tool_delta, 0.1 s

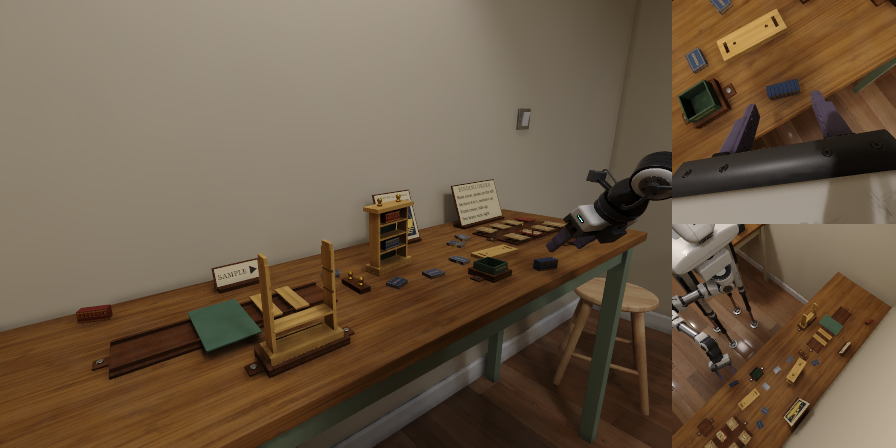R 505 246 703, -15 74 65, 98 0 22, 64. Base. Camera 1142, -1 25 97, 100 4 0

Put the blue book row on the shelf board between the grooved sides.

R495501505500500500500 B500500500
